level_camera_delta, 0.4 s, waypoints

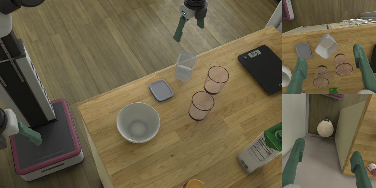R -271 602 228, 0 100 0, 92 0 38, 100. L 206 685 708, 5 100 -1, 80 -4 60, 100. Camera 888, 4 84 53, 100 -5 0

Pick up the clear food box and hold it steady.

R500500500 L505553472488450486500
